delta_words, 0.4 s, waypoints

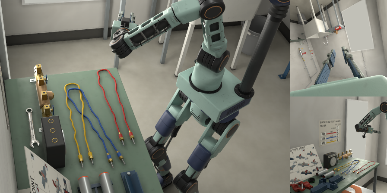R 62 1073 1507, 7 21 98, -100 -1 7, 28. Camera 2307, 9 71 70, 99 -13 0

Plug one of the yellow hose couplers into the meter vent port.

R right 14 down 89 near 37 tipnear 13 cw 14 tipleft 15
